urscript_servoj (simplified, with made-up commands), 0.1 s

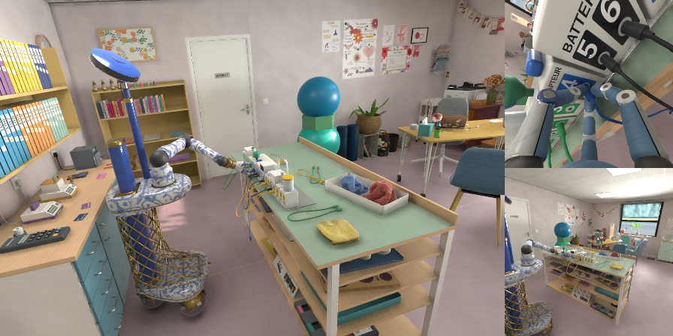R joints -64 85 -67 111 -15 -45 -95, 683 111 906, 87 6 -49, -49 -4 -87, 9, tips 0 -12 144, 10 6 145, -11 8 145. Torso joints 584. Base. Camera 289 -1734 1660, 20 91 -36, 97 -24 -8
servoj([-1.1202, 1.4843, -1.1700, 1.9431, -0.2689, -0.7925, -1.6608])
rq_move(239)
set_thumb([0.000, -0.012, 0.144])
set_index([0.010, 0.006, 0.145])
set_middle([-0.011, 0.008, 0.145])
set_torso([0.584])
set_base([0.000, 0.000, 0.0000])

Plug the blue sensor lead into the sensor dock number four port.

servoj([-1.1075, 1.4859, -1.1687, 1.9222, -0.2742, -0.7839, -1.6572])
rq_move(221)
set_thumb([-0.001, 0.008, 0.132])
set_index([-0.020, -0.010, 0.120])
set_middle([0.019, -0.012, 0.118])
set_base([0.000, 0.000, 0.0002])
